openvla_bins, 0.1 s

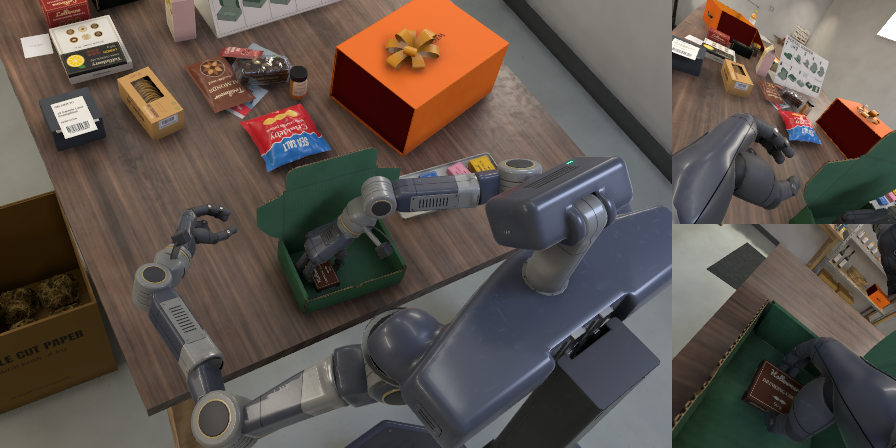R -30 105 1722, -9 56 82, -92 27 -29, 49, tips 15 15 124, 23 79 125, 6 79 125, -10 43 56, -22 41 51. L -222 -2 1585, 77 -11 63, 48 75 -46, 23, tips 15 -28 124, 23 -66 126, 6 -66 125, -10 -40 66, -22 -39 60. Base. Camera 1496, 10 -56 -82

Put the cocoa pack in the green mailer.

128 128 128 128 128 128 95 127 118 130 128 133 130 128 133 130 128 128 128 128 128 128 128 128 128 128 128 128 62 128 128 128 128 128 128 128 128 128 128 128 128 128 128 128 128 128 128
